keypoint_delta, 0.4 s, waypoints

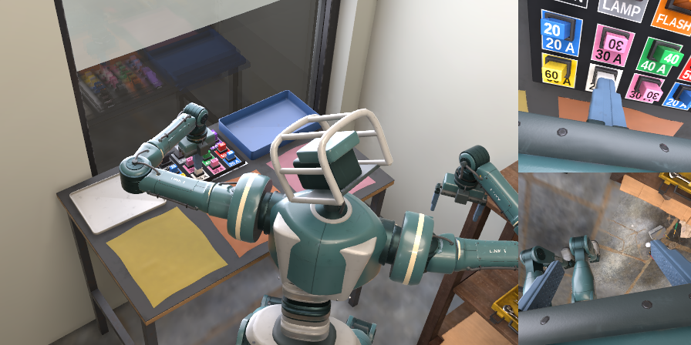R 606 1340 1222, 0 100 0, 95 1 -31, 110. L -155 1430 1486, 0 100 -1, 81 0 59, 0. Base. Camera 1493, 2 70 71, 100 -3 0

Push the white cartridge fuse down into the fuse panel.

R500500500 L500513500500500500500500500 B500500500
